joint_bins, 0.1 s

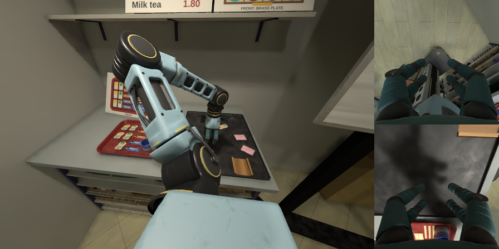R joints 137 30 77 123 61 60 -62, 5 -555 893, 1 0 -100, -4 100 0, 42, tips 19 -29 131, 19 29 131, -19 29 131, -19 -29 131. L joints 27 116 13 133 -44 101 0, 265 289 1070, 0 0 -100, 71 -70 0, 40, tips 19 28 131, 19 -28 131, -19 -28 131, -19 28 131. Torso joints 601. Base. Head -83 37. Camera 62 -87 1316, 10 -79 -60, -99 -12 0

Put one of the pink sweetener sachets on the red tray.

135 145 113 118 131 133 131 96 128 128 128 128 128 128 128 128 128 128 128 128 128 128 128 128 128 128 128 91 128 128 128 128 128 128 128 128 128 128 128 128 128 128 128 128 128 128
